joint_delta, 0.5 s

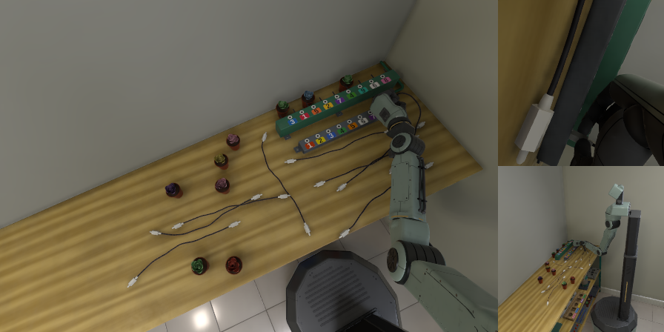R joints 40 17 73 32 -18 -112, 643 -471 44, 33 -89 -32, 93 35 -1, 0, tips 20 43 128, 24 67 131, 8 54 75, -13 51 67. Torso joints 691. Base. Camera 347 191 840, 38 -8 -92, -45 -88 -11

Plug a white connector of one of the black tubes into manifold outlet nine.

R500498518468479531501t507523486i505476483m500500500r500500500 B500500500
